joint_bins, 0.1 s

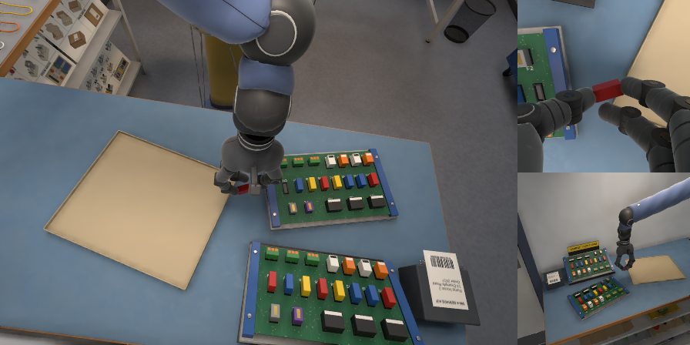R joints 121 21 -120 103 -68 23 -93, 758 -64 114, 2 -4 -100, -13 -99 3, 13, tips 0 -20 175, 15 26 179, -15 5 173. Torso joints 593. Camera 986 -111 657, -42 13 -90, 12 99 9

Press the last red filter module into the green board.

129 124 127 129 131 128 104 0 128 128 128 128 128 128 128 128 128 128
